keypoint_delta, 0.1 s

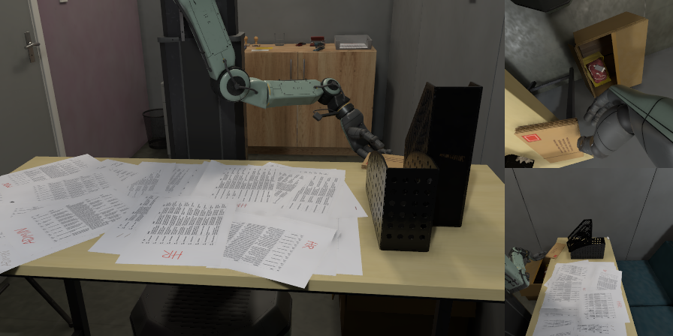R 376 504 1359, 54 16 -83, 27 90 35, 34, tips 19 29 149, 27 83 150, 5 83 150, -16 83 145. Camera 515, -1 37 93, 100 3 0

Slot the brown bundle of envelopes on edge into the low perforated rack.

R485505494527498518514494511t500500499i500500500m500500500
